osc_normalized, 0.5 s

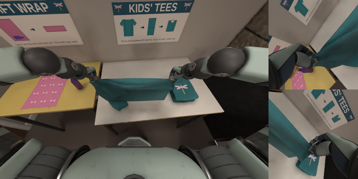R 446 -213 295, 1 1 -100, 100 -1 1, 0, tips 16 38 103, 21 50 105, 3 47 105, -10 43 102. L 444 218 292, -1 1 -100, -100 1 1, 0, tips 13 -35 102, 14 -49 105, 3 -47 104, -10 -43 102. Base. Head 0 56. Camera 124 0 678, 56 0 -83, 0 -100 0

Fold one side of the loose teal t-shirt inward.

[0.278, 0.002, -0.250, 0.000, 0.000, 0.000, 1.00, 0.000, 0.000, 0.000, 0.000, 0.000, 0.000, 0.000, 0.000, 0.000, 0.000, 0.000, 0.000, 0.269, -0.003, -0.250, 0.000, 0.000, 0.000, 1.00, 0.000, 0.000, 0.000, 0.000, 0.000, 0.000, 0.000, 0.000, 0.000, 0.000, 0.000, 0.000, 0.000, 0.000, 0.000, 0.000, 0.000]
